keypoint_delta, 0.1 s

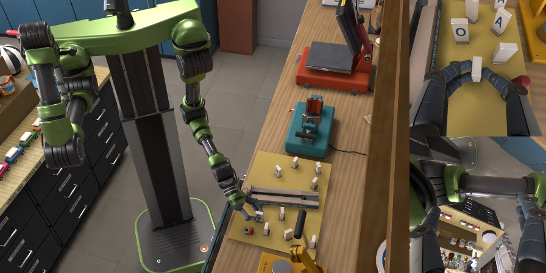R -540 819 1105, 0 100 0, 26 0 -97, 126, tips 0 -75 146, 12 74 147, -12 74 147. L 96 1525 1044, 71 66 -26, -33 -2 -95, 13, tips 0 14 146, 12 -17 146, -12 -16 146. Base. Camera 2437, -6 70 71, 100 8 0

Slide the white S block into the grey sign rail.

R500500500 L500500500496500490504500511t500509500i500492500m500492500 B500500500
